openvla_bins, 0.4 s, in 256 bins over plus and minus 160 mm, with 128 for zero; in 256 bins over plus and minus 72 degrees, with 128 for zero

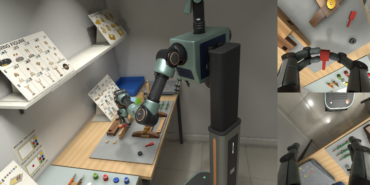R 365 -34 1900, 15 89 42, -77 37 -51, 126, tips 0 -75 146, 12 74 147, -12 74 147. L -88 228 1535, 11 91 39, 52 28 -81, 18, tips 0 20 129, 12 -15 130, -12 -15 130. Base. Camera 992, -15 -89 -42

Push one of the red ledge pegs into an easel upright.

128 128 128 128 128 128 255 128 128 128 128 128 128 128 128 128 158 111 124 133 154 139 6 128 128 128 128 128 128 128 128 128 128 128 128
